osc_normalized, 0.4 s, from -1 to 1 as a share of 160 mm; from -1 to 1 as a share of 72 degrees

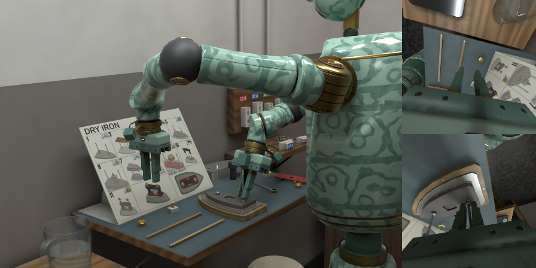R 334 59 59, 12 37 -92, -94 34 1, 13. L 496 281 152, -1 0 -100, 98 -18 -1, 24. Base. Camera -249 1285 525, 49 -84 -21, -87 -50 -3

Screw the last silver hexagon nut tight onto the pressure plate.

[-0.002, 0.001, -0.021, -0.003, -0.001, -0.066, 0.85, 0.000, 0.000, 0.000, 0.000, 0.000, 0.000, 0.56, 0.000, 0.000, 0.000]
